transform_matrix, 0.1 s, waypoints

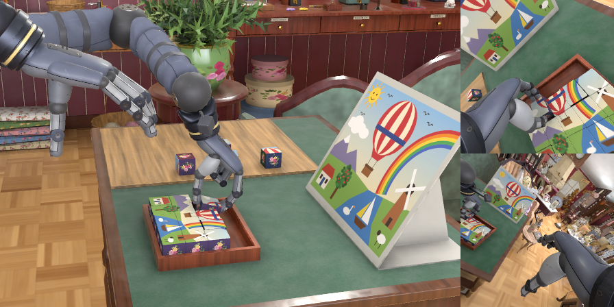R 444 -195 313, 20 6 -98, 93 32 21, 96, tips 15 -12 123, 21 106 124, 4 106 125, -13 107 122, -28 104 102. L 540 187 53, -31 -8 -95, -90 -29 32, 36, tips 14 -20 124, 24 -71 125, 7 -70 126, -10 -43 56, -22 -42 51. Camera 670 -951 578, -8 93 -35, 100 9 2
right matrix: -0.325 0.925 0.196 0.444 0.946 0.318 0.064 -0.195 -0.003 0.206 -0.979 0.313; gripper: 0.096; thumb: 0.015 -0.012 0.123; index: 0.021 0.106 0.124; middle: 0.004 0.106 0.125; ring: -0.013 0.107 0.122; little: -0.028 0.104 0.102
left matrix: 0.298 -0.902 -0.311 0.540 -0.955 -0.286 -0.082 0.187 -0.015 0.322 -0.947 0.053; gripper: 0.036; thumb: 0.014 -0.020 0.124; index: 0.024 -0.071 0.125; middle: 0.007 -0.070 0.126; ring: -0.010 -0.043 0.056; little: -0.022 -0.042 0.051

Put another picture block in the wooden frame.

right matrix: -0.321 0.927 0.193 0.444 0.947 0.315 0.063 -0.195 -0.002 0.203 -0.979 0.313
left matrix: 0.298 -0.903 -0.310 0.540 -0.954 -0.287 -0.082 0.186 -0.015 0.320 -0.947 0.049; gripper: 0.021; thumb: 0.015 -0.031 0.122; index: 0.023 -0.066 0.124; middle: 0.006 -0.063 0.123; ring: -0.011 -0.042 0.056
